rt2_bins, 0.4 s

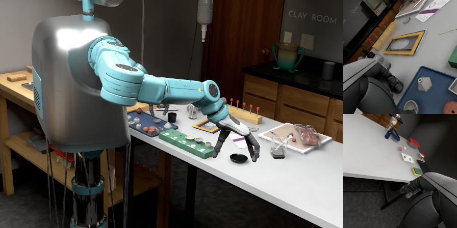R 323 -504 222, 0 1 -100, 91 -42 0, 96, tips 15 -12 123, 21 106 124, 4 106 125. L 412 290 62, 0 -1 -100, -100 2 0, 26, tips 15 -18 124, 15 -75 126, 7 -44 74. Base. Camera -394 -1588 829, 39 85 -35, 91 -41 4

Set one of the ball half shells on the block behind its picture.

0 128 128 128 128 128 128 0 128 128 128 128 128 128 128 128 128 126 136 128 129 128 129 188 128 127 128 128 128 128 128 128 128 128 128 128
